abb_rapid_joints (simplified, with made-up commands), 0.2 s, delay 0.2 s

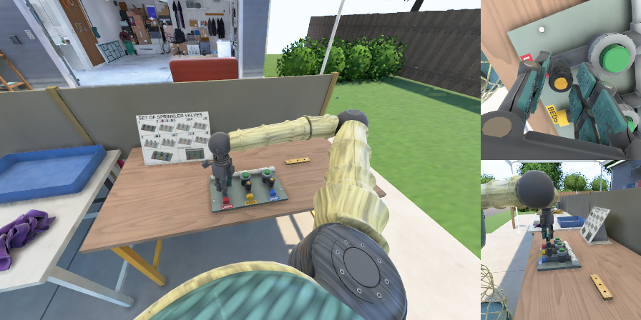R joints 98 73 77 134 -92 -85 35, 524 -311 101, 0 0 -100, 42 -91 0, 35. Torso joints 612. Base. Head -41 41. Camera 114 -56 669, 57 -49 -65, -65 -76 0
MoveAbsJ [97.8,73.0,77.5,133.5,-91.8,-84.6,35.3], v10, fine, tool0;
g_MoveTo 34.8;
Set_torso [611.7];
Set_base [0.0,0.0,0.0];
Set_head [-40.8,40.9];

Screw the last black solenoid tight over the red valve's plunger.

MoveAbsJ [98.0,73.0,77.5,133.4,-91.4,-84.7,-13.4], v10, fine, tool0;
Set_torso [610.4];
Set_base [-0.2,0.0,0.0];
Set_head [-40.6,40.9];
